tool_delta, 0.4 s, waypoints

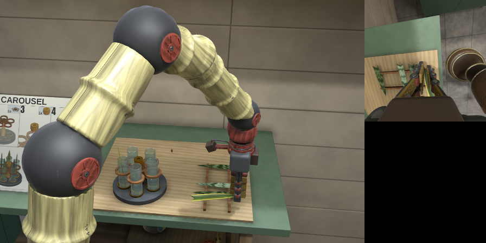R 167 737 889, 4 99 9, -17 10 -98, 7. Camera 1665, 0 49 87, 100 -1 0

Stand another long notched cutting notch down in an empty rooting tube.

R461494446530505456493
